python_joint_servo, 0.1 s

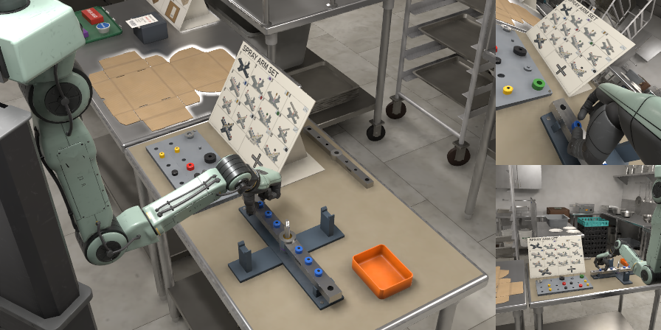R joints 32 -3 108 20 -68 -30, 522 -174 56, 8 -1 -100, 100 -6 8, 9, tips 22 36 127, 24 74 130, 8 54 76, -13 52 68. Torso joints 781. Base. Camera -636 -864 1265, 66 42 -62, 50 -86 -4
arm.servo_j([0.550, -0.059, 1.883, 0.342, -1.183, -0.518])
arm.gripper.move(0.009)
arm.move_thumb(0.022, 0.036, 0.127)
arm.move_index(0.024, 0.074, 0.130)
arm.move_middle(0.008, 0.054, 0.076)
arm.move_ring(-0.013, 0.052, 0.068)
torso.move(0.781)
base.move(0.000, 0.000, 0.000)

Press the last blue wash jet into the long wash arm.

arm.servo_j([0.467, -0.106, 1.960, 0.262, -1.178, -0.391])
arm.gripper.move(0.011)
arm.move_thumb(0.022, 0.035, 0.128)
arm.move_index(0.024, 0.077, 0.130)
arm.move_middle(0.008, 0.053, 0.081)
arm.move_ring(-0.013, 0.050, 0.072)
